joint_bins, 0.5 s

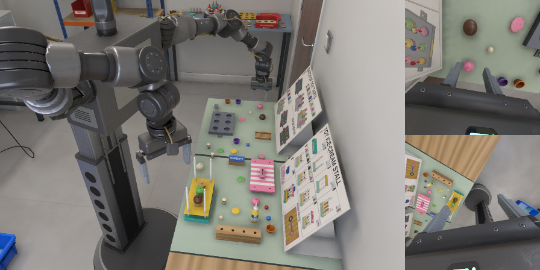R joints 139 36 -126 129 -63 28 -154, 415 -259 437, 0 0 -100, -47 -88 0, 110. L joints 72 72 -122 58 -45 19 13, 353 731 73, 0 0 -100, -95 -30 0, 50. Torso joints 856. Base. Camera 781 -744 1019, -37 69 -62, 89 46 -2

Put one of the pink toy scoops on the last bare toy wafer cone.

128 128 128 128 128 128 128 255 114 119 127 102 138 146 125 116 128 128 128 128
